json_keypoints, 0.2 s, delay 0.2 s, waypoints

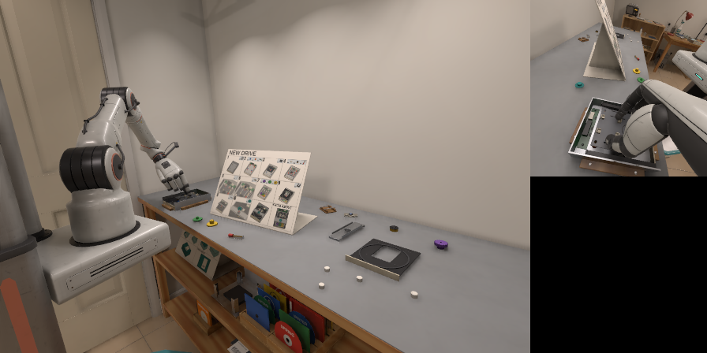R 594 302 58, 35 -13 -93, -42 -91 -3, 24, tips 22 35 177, 22 97 178, 9 64 89, -14 61 79, -31 60 72. Base. Camera -264 -755 419, 81 54 -23, 54 -84 -7
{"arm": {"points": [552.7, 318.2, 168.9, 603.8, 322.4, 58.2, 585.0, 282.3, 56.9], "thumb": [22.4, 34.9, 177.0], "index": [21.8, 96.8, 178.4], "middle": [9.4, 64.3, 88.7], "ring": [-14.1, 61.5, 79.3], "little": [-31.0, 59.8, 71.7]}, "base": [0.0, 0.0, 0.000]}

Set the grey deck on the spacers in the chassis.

{"arm": {"points": [554.4, 316.7, 167.1, 601.4, 314.0, 55.8, 589.6, 287.3, 55.3], "thumb": [23.1, 53.0, 173.0], "index": [24.1, 78.6, 173.9], "middle": [9.4, 63.7, 89.0], "ring": [-14.3, 61.9, 79.0], "little": [-30.6, 59.4, 71.9]}, "base": [-0.1, -0.1, 0.000]}
